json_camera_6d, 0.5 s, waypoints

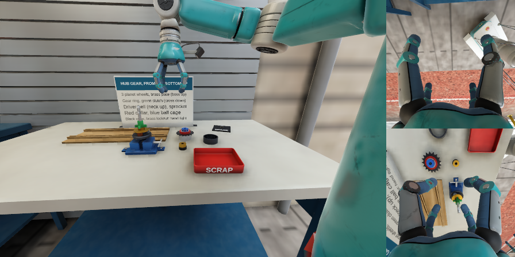R -67 -129 421, 0 95 31, -70 22 -68, 68, tips 0 -41 123, 40 0 123, 0 40 123, -41 0 123. L -456 80 30, 0 95 31, 70 -23 68, 126, tips 0 73 123, 73 0 123, 0 -73 123, -73 0 123. Base. Head -46 18. Camera 216, 0 -95 -32
{"right": {"position": [-0.067, -0.129, 0.421], "rotation": [0.716, 0.214, -0.665, -0.698, 0.223, -0.680], "gripper": 0.068, "thumb": [0.000, -0.041, 0.123], "index": [0.040, 0.000, 0.123], "middle": [0.000, 0.040, 0.123], "ring": [-0.041, 0.000, 0.123]}, "left": {"position": [-0.456, 0.080, 0.030], "rotation": [-0.716, -0.219, 0.663, 0.698, -0.226, 0.680], "gripper": 0.126, "thumb": [0.000, 0.073, 0.123], "index": [0.073, 0.000, 0.123], "middle": [0.000, -0.073, 0.123], "ring": [-0.073, 0.000, 0.123]}, "base": [0.000, 0.000, 0.000], "head": [-0.798, 0.320]}

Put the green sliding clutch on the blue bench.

{"right": {"position": [-0.166, -0.108, 0.397], "rotation": [0.753, 0.205, -0.625, -0.658, 0.230, -0.718], "gripper": 0.068, "thumb": [0.000, -0.041, 0.123], "index": [0.040, 0.000, 0.123], "middle": [0.000, 0.040, 0.123], "ring": [-0.041, 0.000, 0.123]}, "left": {"position": [-0.456, 0.080, 0.031], "rotation": [-0.716, -0.219, 0.663, 0.698, -0.226, 0.680], "gripper": 0.126, "thumb": [0.000, 0.073, 0.123], "index": [0.073, 0.000, 0.123], "middle": [0.000, -0.073, 0.123], "ring": [-0.073, 0.000, 0.123]}, "base": [0.000, 0.000, 0.000], "head": [-0.797, 0.321]}
